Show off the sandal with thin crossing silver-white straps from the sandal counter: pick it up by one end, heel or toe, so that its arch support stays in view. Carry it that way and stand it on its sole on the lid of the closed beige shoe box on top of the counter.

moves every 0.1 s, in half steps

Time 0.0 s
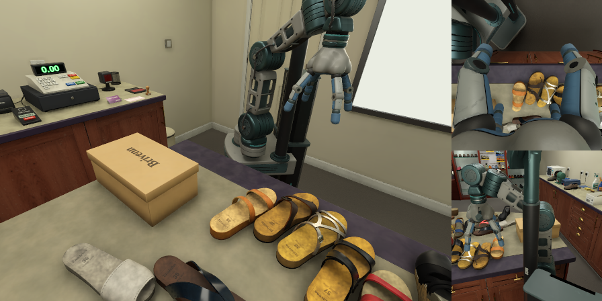C530 R574556411500600500512500401160t500407658i593500658m500593658r407500658e541529462

hold
R500494500
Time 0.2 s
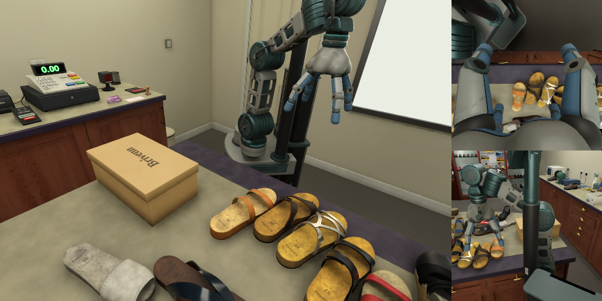C530 R574555411500600500512500401160t500407658i593500658m500593658r407500658e541529462

R500480500e502482499
R500464500e500464500
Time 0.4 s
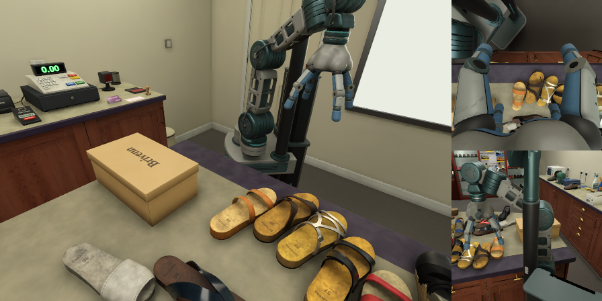C530 R574553411500600500512500401160t500407658i593500658m500593658r407500658e541528462

R501454502e500454500
R498454501e500456500
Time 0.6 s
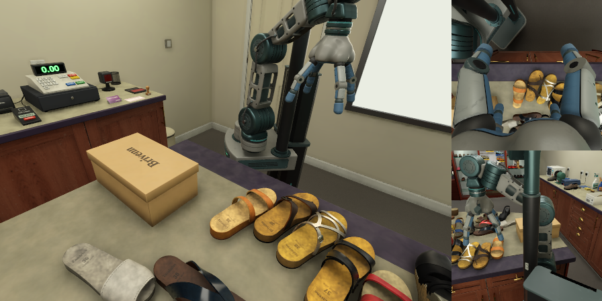C530 R574547411500600500512500401160t500407658i593500658m500593658r407500658e541523462

R500464500e497458503
R500482500e495474504
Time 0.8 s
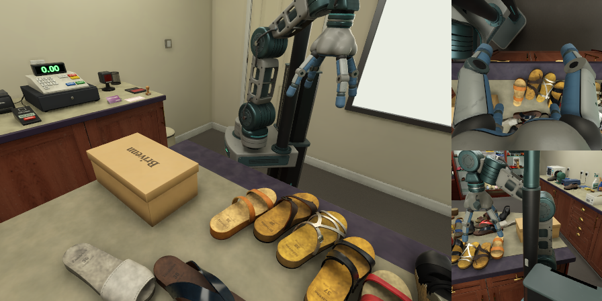C530 R574545411500600500512500401160t500407658i593500658m500593658r407500658e541518462

hold
hold
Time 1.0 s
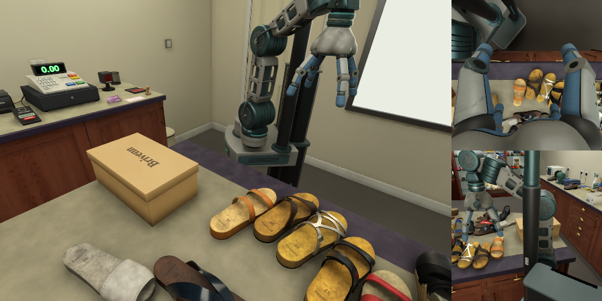C530 R574544411500600500512500401160t500407658i593500658m500593658r407500658e541517462

hold
hold
R493510482500502500500t500503500i497500500m500497500r503500500
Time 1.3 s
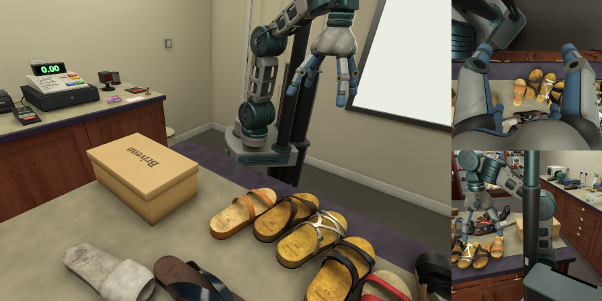C530 R574544411500600500512500401160t500407658i593500658m500593658r407500658e541517462

R485524463497504500500t500512500i488500500m500488500r512500500
R476538440497506500500t500512500
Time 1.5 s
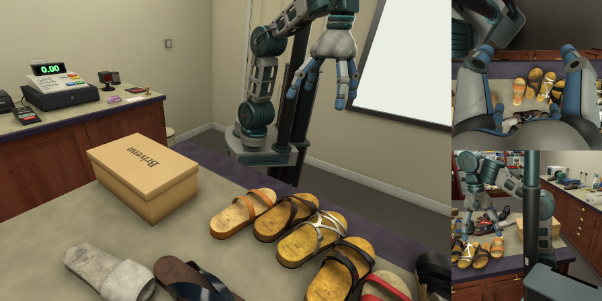C530 R573547407500600500510500401158t500411658i589500658m500589658r411500658e540517461

R470546423497508500500t500511499i489500499m500489499r511500499
R467552413497510500500t500511499i490500499m500490499r510500499
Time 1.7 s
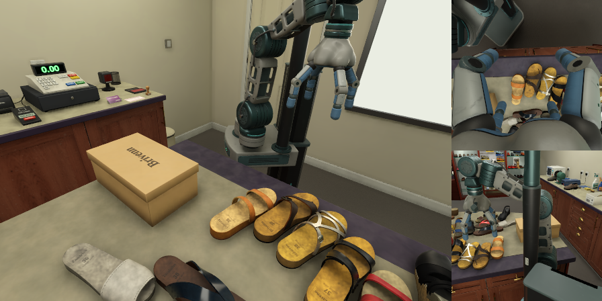C530 R570551399500600499507499400142t500420658i581500658m500581658r419500658e540518457

R467554410494510499500t500512500i489500500m500489500r511500500
R466554412494510499500t500513500i488500500m500488500r512500500
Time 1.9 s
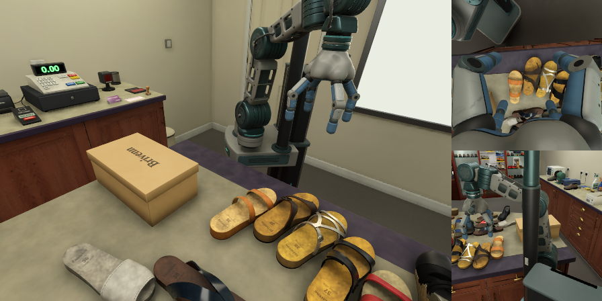C530 R566557390500600498504498400128t500427657i575500657m500575657r425500657e539519453

R466554412494510499500t500513500i488500500m500488500r512500500
R466554409494510499500t500511500i488500500m500488500r512500500
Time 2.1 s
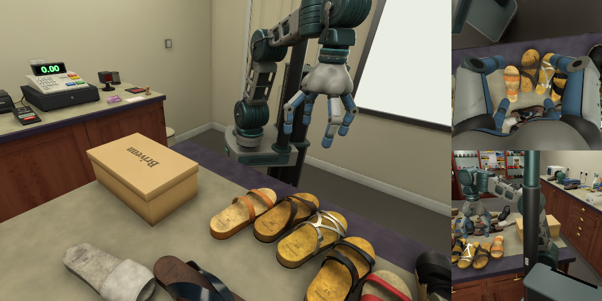C530 R563563381500600497500497400113t500436657i568500657m500568658r432500658e539520447

R467554410494510499500t500505500i495500500m500495500r505500500
R467554410493510498500t500503500i495500500m500495500r505500500
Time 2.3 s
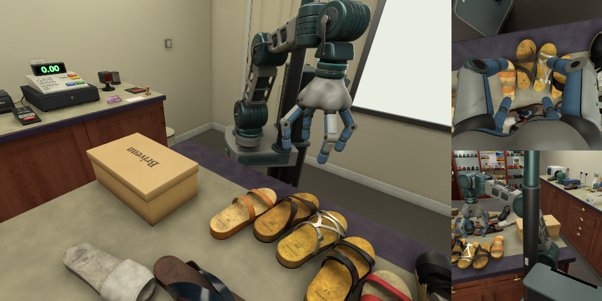C530 R559569371500600495496495400102t500441657i562500658m500562658r438500658e539523441

R467552410493510498500t500502500
R466552409494510499500t500507499i489500499m500489499r511500499
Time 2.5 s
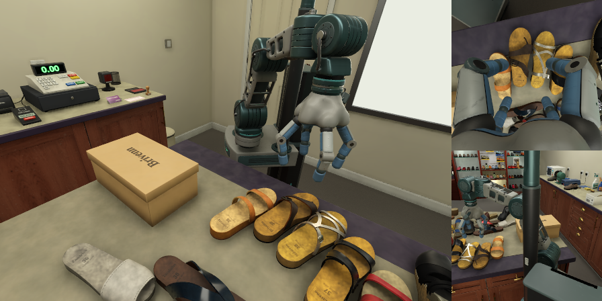C530 R556575362500600494493494400099t500442657i561500657m500561657r439500657e538526434

R466552409494510499500t500503500i496500500m500496500r504500500
R467552410494510499500t500498500i499500500m500499500r501500500
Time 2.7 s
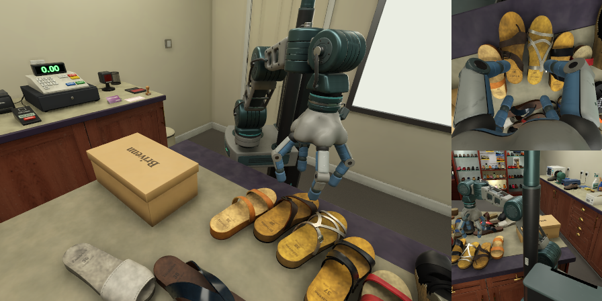C530 R552581352500600492489492401090t500446657i555500657m500555657r445500657e537532425

R468548417494510499500i503500500m500503500r497500500
R477538431494508499500
